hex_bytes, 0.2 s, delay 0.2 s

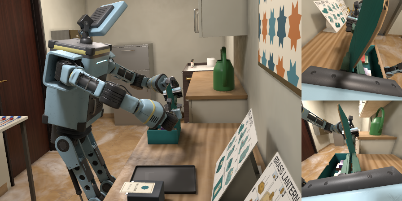R 89 430 1683, 13 1 99, 97 -22 -12, 6. L 110 426 1846, -4 42 -91, -97 20 13, 13. Base. Camera 612, -1 21 98, 100 6 0

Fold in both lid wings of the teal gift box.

7FC7DE7F3800800800EE87F28207EE800800800E8C800800800
